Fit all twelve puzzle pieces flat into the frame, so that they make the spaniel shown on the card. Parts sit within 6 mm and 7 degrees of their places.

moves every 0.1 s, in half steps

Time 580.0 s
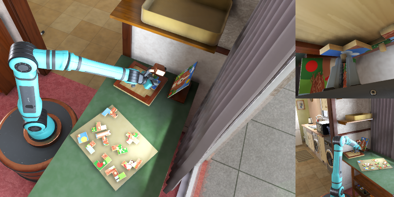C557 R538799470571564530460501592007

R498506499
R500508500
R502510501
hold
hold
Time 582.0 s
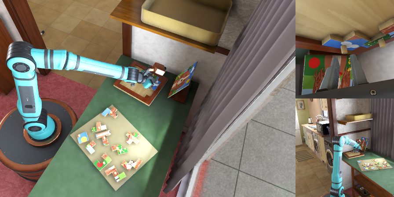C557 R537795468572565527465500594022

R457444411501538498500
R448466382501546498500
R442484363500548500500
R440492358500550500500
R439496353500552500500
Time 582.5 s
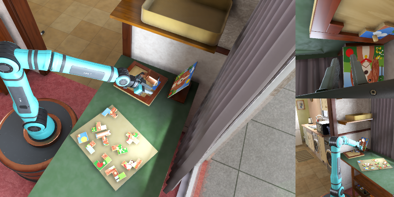C557 R527789445577564504494500600022

R439498353500552500500
R440496352500552500500
R439498353498552499500
R439498353498552499500
R439498353498552499500
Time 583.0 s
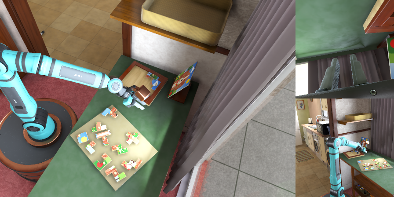C557 R516789416574564479528499596022

R437496353499554502500
R437498353499554502500
R437498355499554502500
R437498355497552501500
R437500355497552501500
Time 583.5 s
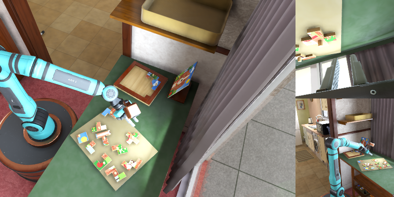C557 R504789388562564455560499580022

R437500355499552502500
R437500355500552500500
R437500355500552500500
R437504355499552502500
R439508355499552502500
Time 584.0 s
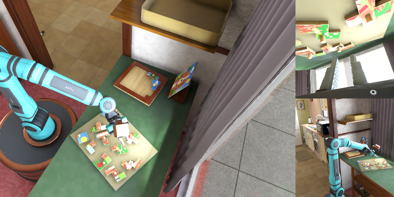C557 R492789359543564437583499555022

R442518357499552502500
R446526360499552502500
R452534366499550502500
R459538382499544502500
R469532406499532502500
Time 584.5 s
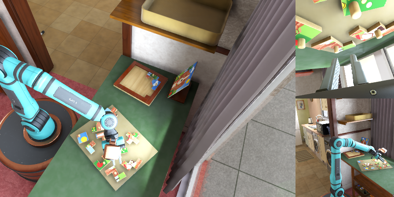C557 R483794335522565427596499528022

R478524435499522502500
R487514464
hold
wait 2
R497498501
hold
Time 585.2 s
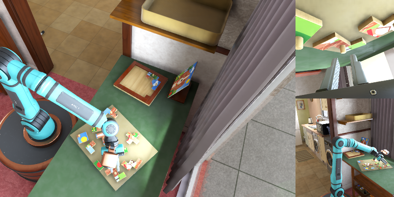C557 R481798327514565425598500519022

hold
hold
R499498504
hold
R499498504
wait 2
R498502499
R499508496
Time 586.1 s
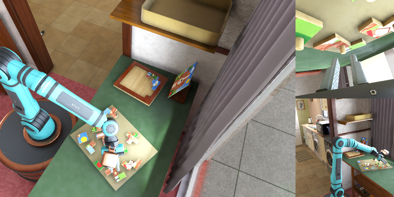C557 R481798327514565425598500519022

R499518491
R500524487
R500526487
R501520490
hold
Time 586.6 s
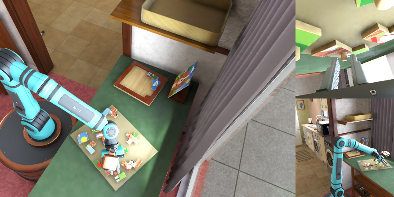C557 R481803325514565425598500519022

hold
hold
hold
R499498502498500499478
hold
hold
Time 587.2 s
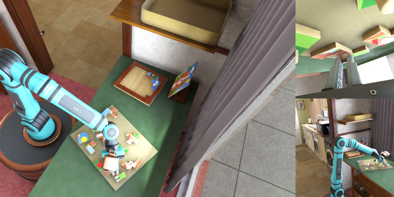C557 R481803324514564425598500519010

hold
R498490499
R498476499500498500500
R501450504500494500500
R501420515501486498500
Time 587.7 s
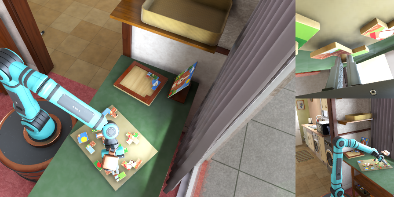C557 R481801324515564425598500520009

R508414543500474500500
R516430582500464500500
R525456615500456500500
R530478636501452498500
R532490645501448498500
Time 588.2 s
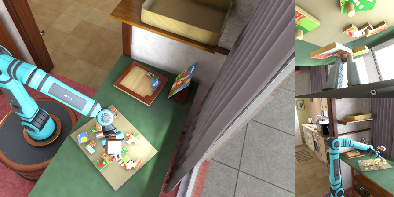C557 R486789343534564431589500545009

R532496649501448498500
R531498651503448499500
R533500652503448499500
R531500651502448501500
R532500649502448501500
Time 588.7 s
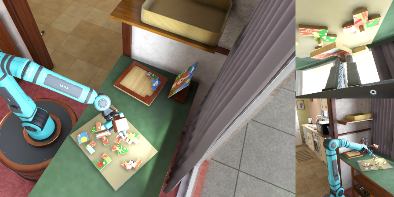C557 R492788372555564447569500572009

R532500649502448501500
R531498651503450499500
R531498651501450498500
R531498651501448498500
R531500651503448499500
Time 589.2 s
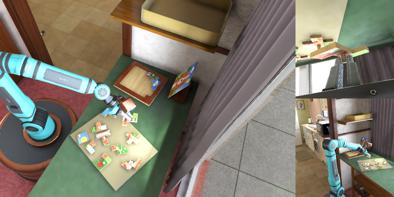C557 R499788401570564468541501591009

R531500651503448499500
R531500651502448501500
R531498651502448501500
R531498651502448501500
R531498653503448499500
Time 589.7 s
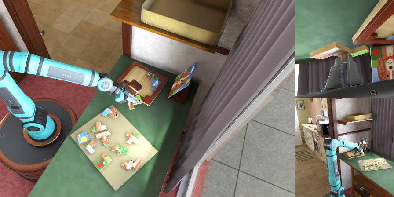C557 R505788430576565494507500600009

R531498653501448498500
R531498653501448498500
R531498651501450498500
R531498653503450499500
R529498652502448501500
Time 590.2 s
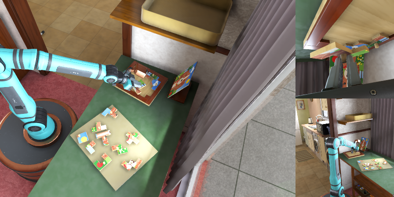C557 R511789460574565520473501596009

R529498652502448501500
R528504648502450501500
R527514639503454499500
R523524616503462499500
R515532584503472499500
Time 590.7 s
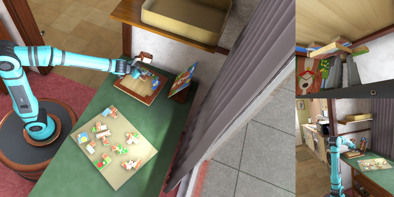C557 R517791487564565541446501584009

R507528551
R502518524502492501500
hold
hold
hold
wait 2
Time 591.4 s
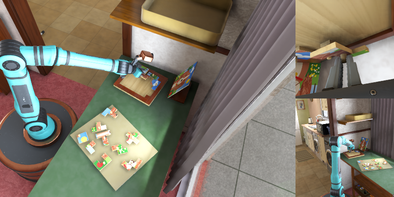C557 R518795491562565545441500581009

hold
R499496496
hold
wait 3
R499500497
R499504497502498501500
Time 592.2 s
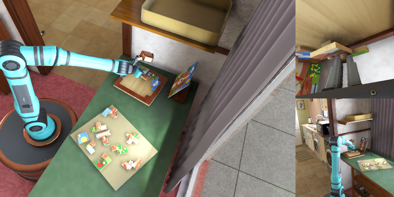C557 R518795491562565545441500581009

R499508497
R499510497
R496512499
R496512499
R498512499
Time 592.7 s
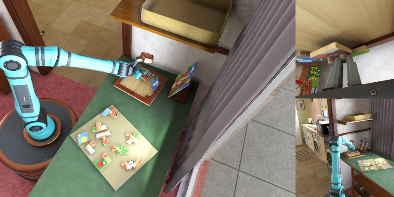C557 R518798491561565546441499580009

R498510499
R498508499
R498506499
R499506497
R500508500
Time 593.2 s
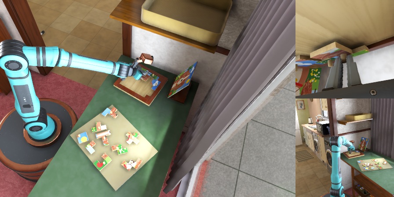C557 R518800491561565546441499580009

R502510501
R500508500
hold
hold
hold
hold
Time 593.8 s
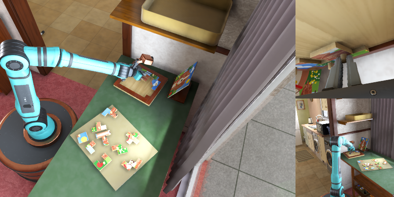C557 R518801491561565546441499580009

R498498499500500500512
hold
hold
hold
R499490497
R497476497
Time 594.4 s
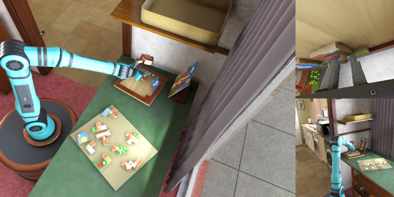C557 R518801491561565546440499580021

R492456487501506498500
R483432471501516498500
R476428443500526500500
R469442408500536500500
R464468379500542500500
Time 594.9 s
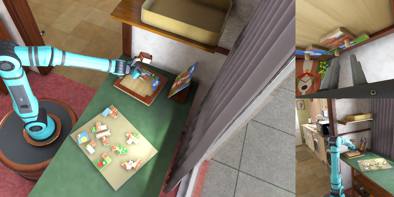C557 R515791484566565539450499587021

R462486361500546500500
R460494354498548499500
R459496352498548499500
R459496352498548499500
R460498350498550499500
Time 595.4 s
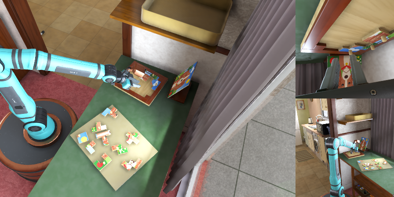C557 R508789456575565517479499598021

R458500349498550499500
R458498349498550499500
R458498347498550499500
R458496347498550499500
R458498349497550501500
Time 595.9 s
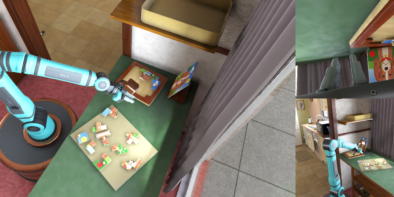C557 R500789427576564491512499599021

R456498349497550501500
R456498349497550501500
R456498349497550501500
R458500349498550499500
R458502349498548499500
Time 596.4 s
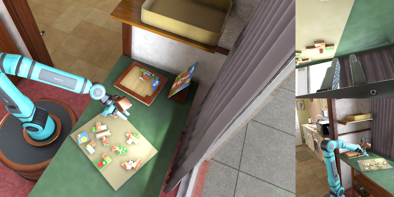C557 R492789398569565467544499590021

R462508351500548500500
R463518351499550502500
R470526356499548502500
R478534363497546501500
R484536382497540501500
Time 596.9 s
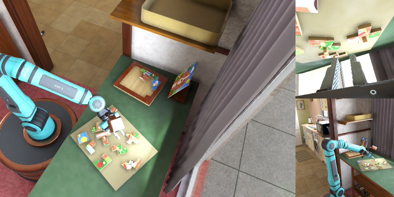C557 R486792372557565449568499574021

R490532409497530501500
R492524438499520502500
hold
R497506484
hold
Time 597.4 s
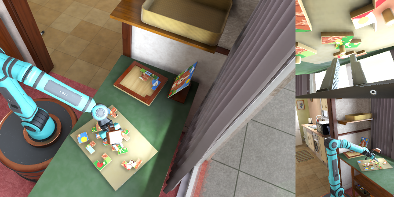C557 R485798357547565440579500561021

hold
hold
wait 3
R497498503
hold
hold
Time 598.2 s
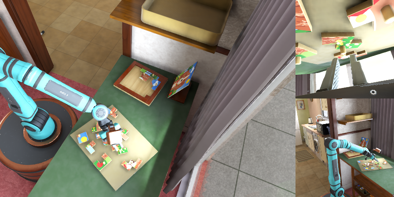C557 R484798357546565440579500561021

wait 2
R501502498
R503508497
R505518491
R508524490498500499500
R507524487
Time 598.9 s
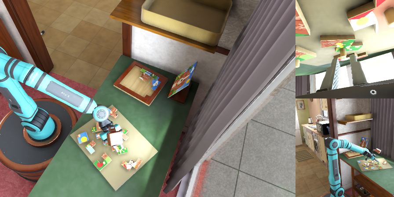C557 R485800356546565440579500561021

R505520491
R504512495
hold
hold
hold
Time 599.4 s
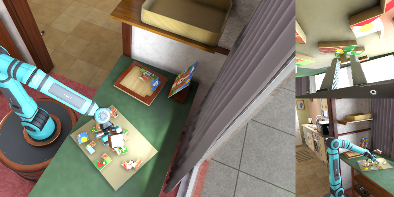C557 R486803354547564439579500561021

R497498501500500500478
hold
hold
hold
R498496499
R498482499500498500500
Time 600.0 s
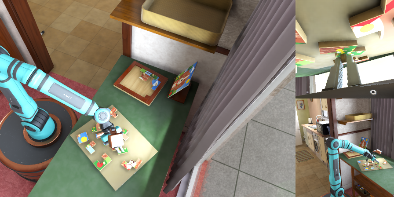C557 R486803354547564439579500561009

R499464502500496500500
R501436509500488500500
R503416522500476500500
R506422549501466498500
R511440578501458498500
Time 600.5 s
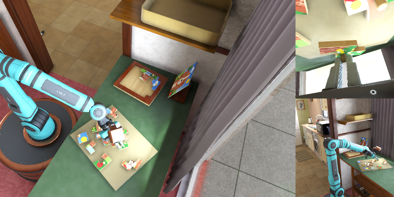C557 R487791359554565446571500571009

R516468599501452498500
R518484610501450498500
R519494615501448498500
R518496619501448498500
R518496619501448498500
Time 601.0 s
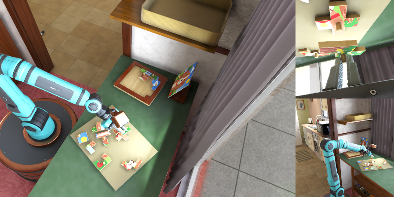C557 R491789380569564467543500590009

R518498619500450500500
R517498620500450500500
R517498620502448501500
R517500620503448499500
R517498620503448499500
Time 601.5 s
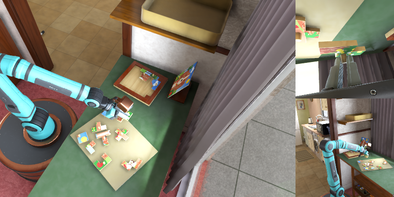C557 R494789401575565489514501599009

R519498621503448499500
R519498621503448499500
R516498622503448499500
R516498622503448499500
R514496622501448498500
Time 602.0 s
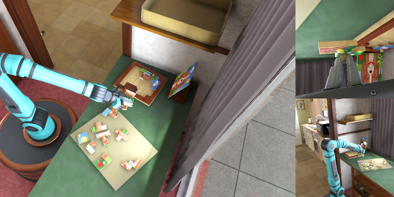C557 R498789427574564518476500597009

R517496620500448500500
R517498620502448501500
R515498620502448501500
R515498620502448501500
R515498620502448501500
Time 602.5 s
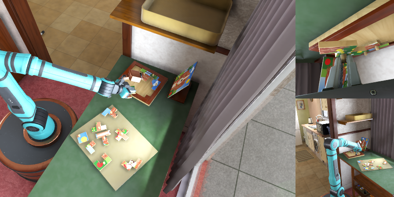C557 R501789450564565542445501583009

R513498619502448501500
R513500619502448501500
R513498619502448501500
R514498617502450501500
R514498617502448501500
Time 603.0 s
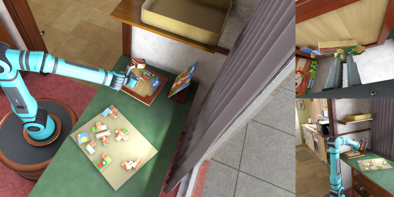C557 R505788473546565561420501560009

R514500617502448501500
R514500617502448501500
R514502617502450501500
R513510613502452501500
R512520604502456501500
